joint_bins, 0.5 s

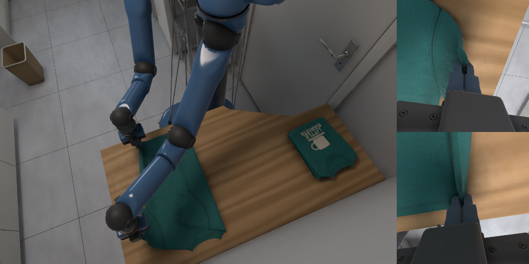R joints -39 21 93 1 -112 -28, 451 89 27, 3 4 -100, 92 -39 1, 6. L joints 15 42 65 -4 -102 51, 662 387 72, 7 10 -99, 92 -38 3, 6. Torso joints 612. Base. Camera 520 592 987, -28 -33 -90, -71 70 -4

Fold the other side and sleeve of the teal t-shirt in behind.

123 120 150 127 127 133 20 140 93 220 128 103 117 20 128 128 128 128
